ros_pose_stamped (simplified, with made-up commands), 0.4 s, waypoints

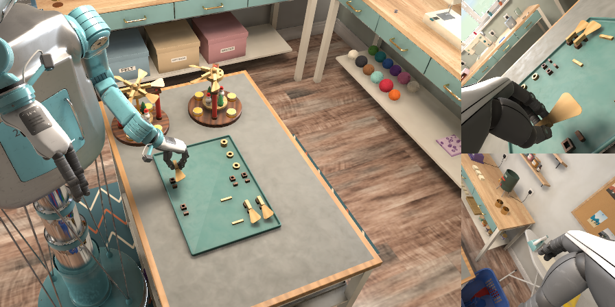R 440 -115 615, 0 0 -100, 100 -8 0, 96, tips 15 -12 123, 21 106 124, 4 106 125. L 225 341 90, 1 0 -100, -45 -89 0, 8, tips 15 -35 125, 25 -58 126, 6 -59 125. Base. Camera 966 -324 1208, -42 54 -73, 76 65 4
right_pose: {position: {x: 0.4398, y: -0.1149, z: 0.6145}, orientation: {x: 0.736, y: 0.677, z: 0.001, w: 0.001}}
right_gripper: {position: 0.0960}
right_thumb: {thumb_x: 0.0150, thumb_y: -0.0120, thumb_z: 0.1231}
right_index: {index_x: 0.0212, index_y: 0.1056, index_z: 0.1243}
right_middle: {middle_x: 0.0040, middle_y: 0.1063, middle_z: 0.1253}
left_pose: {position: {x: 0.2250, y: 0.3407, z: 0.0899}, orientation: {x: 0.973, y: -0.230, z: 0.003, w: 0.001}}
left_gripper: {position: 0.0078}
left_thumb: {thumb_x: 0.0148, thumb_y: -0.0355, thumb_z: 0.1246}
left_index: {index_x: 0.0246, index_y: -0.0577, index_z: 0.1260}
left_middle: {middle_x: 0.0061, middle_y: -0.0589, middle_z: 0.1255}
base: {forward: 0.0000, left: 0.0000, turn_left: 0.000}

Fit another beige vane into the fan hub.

right_pose: {position: {x: 0.4396, y: -0.1149, z: 0.6145}, orientation: {x: 0.736, y: 0.677, z: 0.001, w: 0.001}}
left_pose: {position: {x: 0.1873, y: 0.4644, z: 0.1648}, orientation: {x: 0.991, y: -0.131, z: 0.002, w: 0.001}}
left_gripper: {position: 0.0000}
left_thumb: {thumb_x: 0.0160, thumb_y: -0.0454, thumb_z: 0.1217}
left_index: {index_x: 0.0235, index_y: -0.0535, index_z: 0.1245}
left_middle: {middle_x: 0.0058, middle_y: -0.0549, middle_z: 0.1240}
base: {forward: 0.0001, left: -0.0002, turn_left: 0.000}
